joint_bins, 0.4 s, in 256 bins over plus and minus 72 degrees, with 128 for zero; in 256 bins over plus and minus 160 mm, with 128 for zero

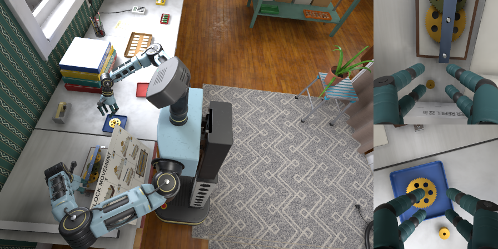R joints 76 62 -96 93 -81 57 -142, 524 -259 88, 9 35 -93, 97 -23 0, 30, tips 18 -23 131, 19 23 131, -19 22 131, -19 -23 131. L joints 99 39 -120 90 96 -65 53, 534 200 110, 1 0 -100, -100 -7 -1, 30, tips 18 23 131, 19 -24 131, -19 -23 131, -19 23 131. Torso joints 736. Base. Camera 59 430 1166, -1 -53 -85, -99 -9 7

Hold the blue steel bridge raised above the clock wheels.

114 125 138 136 145 104 121 67 128 128 128 128 128 128 128 128 128 128 128 128 124 105 133 120 128 127 141 68 128 128 128 128 128 128 128 128 128 128 128 128 130 128 128 128
